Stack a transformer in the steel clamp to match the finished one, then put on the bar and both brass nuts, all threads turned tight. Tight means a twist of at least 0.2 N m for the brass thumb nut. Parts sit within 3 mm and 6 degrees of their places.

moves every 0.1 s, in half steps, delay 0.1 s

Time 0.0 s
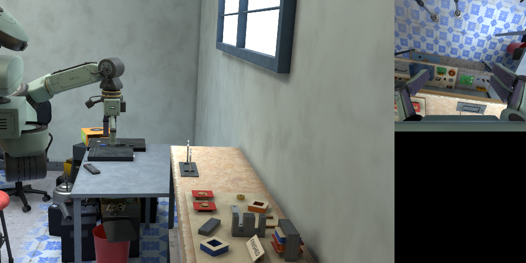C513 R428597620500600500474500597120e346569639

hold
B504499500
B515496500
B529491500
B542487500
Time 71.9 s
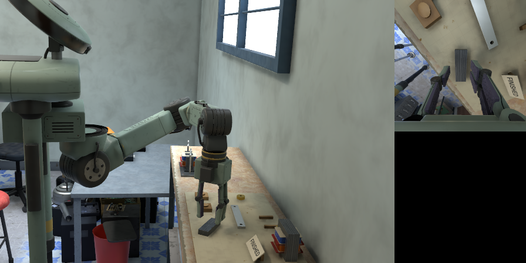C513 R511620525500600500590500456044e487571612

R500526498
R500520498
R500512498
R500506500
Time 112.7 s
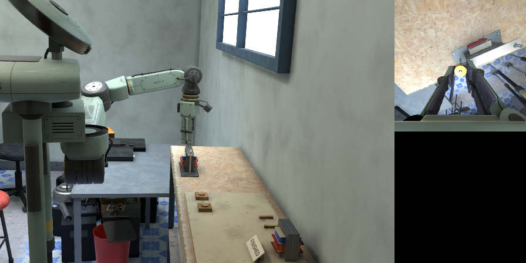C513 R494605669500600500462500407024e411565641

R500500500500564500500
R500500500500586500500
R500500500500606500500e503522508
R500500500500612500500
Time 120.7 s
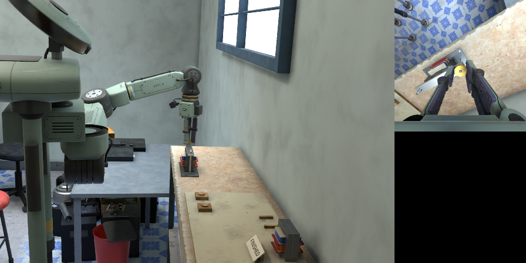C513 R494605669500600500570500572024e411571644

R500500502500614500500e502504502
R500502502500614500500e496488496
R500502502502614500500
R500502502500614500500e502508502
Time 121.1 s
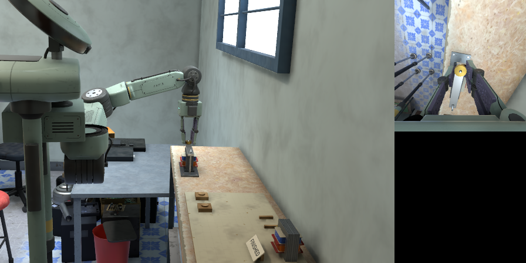C513 R494605669500600500600500505024e412572644

R500502502500614500500e498492498
R500502500500612500500e498494498
R500500500500596500500
R500500500500576500500
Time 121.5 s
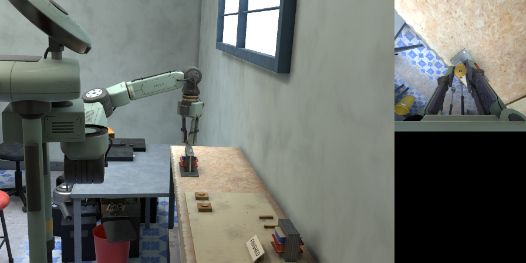C513 R494605669500600500568500427024e412572644

R500500500500550500500
R500500500500528500500e500502500
R500500500500512500500
hold
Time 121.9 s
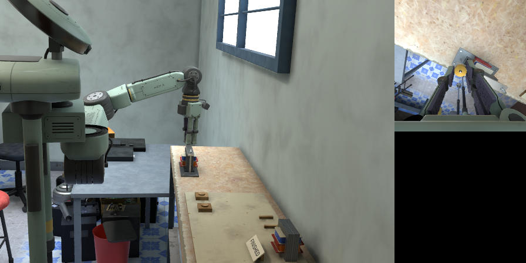C513 R494605669500600500553500415024e412573644

hold
R500500500500492500507
R500500500500482500500
R500500500500462500500
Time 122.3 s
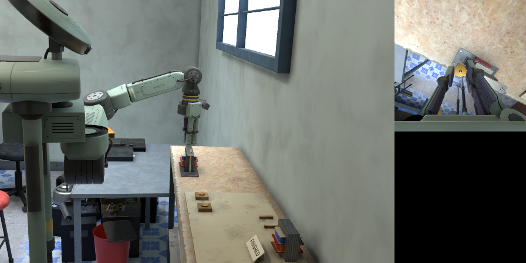C513 R494605669500600500561500420032e412573644

R500500500500440500500e494488496
R500500500500416500500
R498500500500402500500e493478491
R500500502500396500500
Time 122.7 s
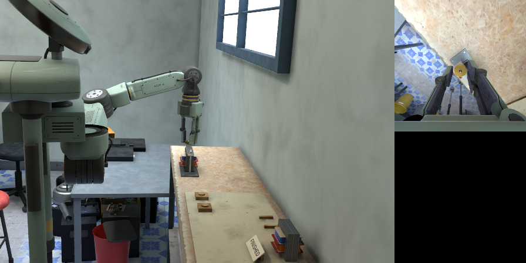C513 R494606669500600500593500464032e411570643

R500500500500394500500e497478492
R500500500500392500500
R498500498500392500500e495474490
R500500500500394500500e498492496
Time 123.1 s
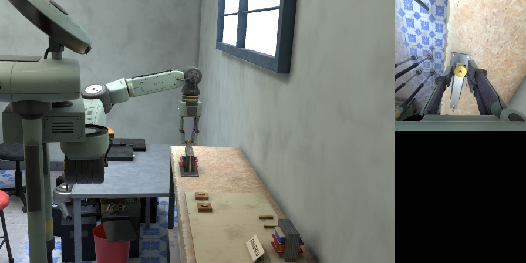C513 R494605669500600500585500552032e411565641

R500500500500396500500
R500500500500394500500
R500500500500392500500e500504502
R500500500500394500500
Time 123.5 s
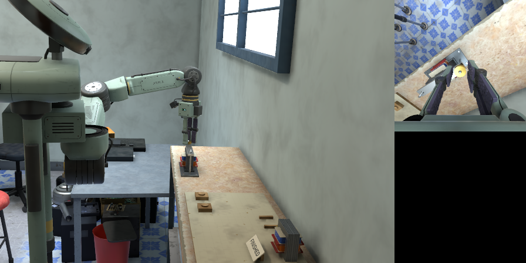C513 R494605669500600500532500595032e410565641

R500502500500392500500e502502502
R500500500500394502500e502502502
R500500500500398500500
R500500500500410500500
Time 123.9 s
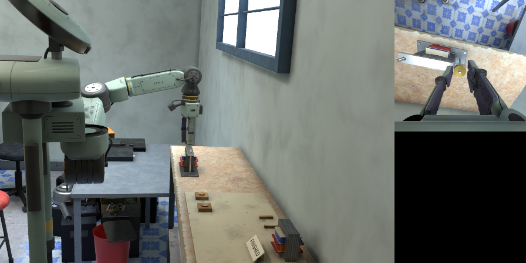C513 R494606669500600500454500589032e410565641

R500500500500428500491e502506502
R500500500500452500500
R500500500500474500500
R500498500500496500500
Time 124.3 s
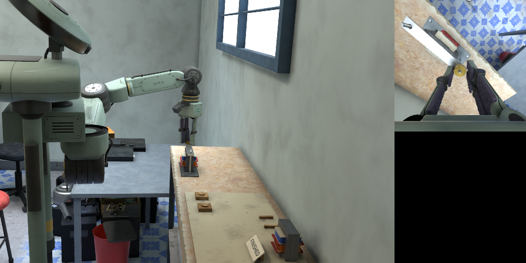C513 R494606669500600500424500565025e410566642

R500498500500514500500
R500498500500538500500
R500498500500560500500
R498498502500584500500e501516506
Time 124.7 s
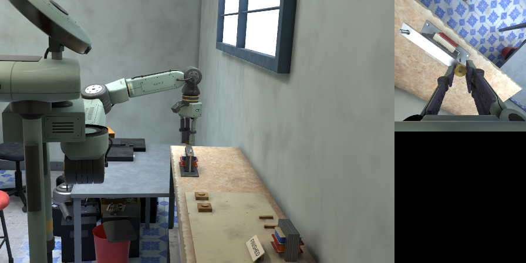C513 R494606669500600500443500582024e411568643

R498498502500600500500
R498498502500604500500
R498498502500606500500e502512504
R500500502500608500500e496490496
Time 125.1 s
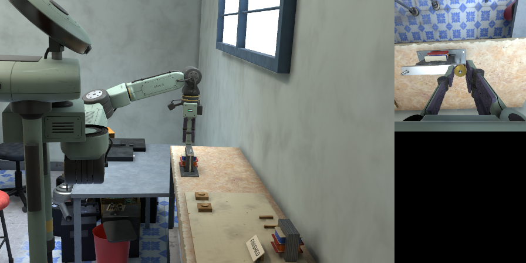C513 R494606669500600500527500596024e412572644

R500500502500608500500e498494498
R500500502500606500500
R500500502500608500500e498496498
R500500502500608500500e497486494
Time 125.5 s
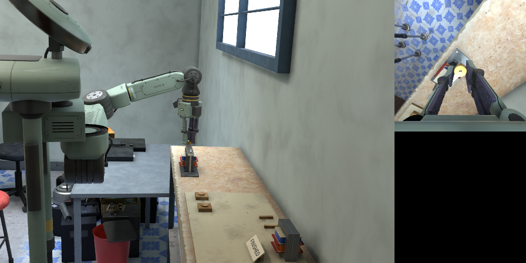C513 R494606669500600499588501547024e412572644

R500500502502608500500
R500500502500608500500e498502500
R500500502500606498500e494488496
R500500502500606498500
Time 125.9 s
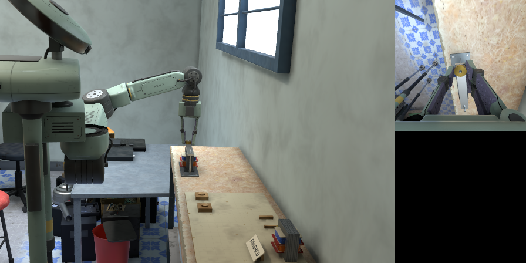C513 R494606669500600500598500479024e411571644

R500500502500606500500e504514504
R500500502500590500500
R500500502500572500500
R500500502500546500500e502504502
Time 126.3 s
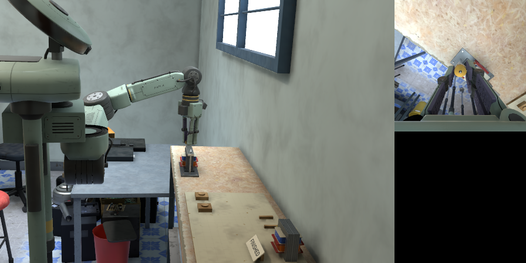C513 R494606669500600499562500421024e413575645

R500500502500526500500
hold
R500500502502502500500
hold
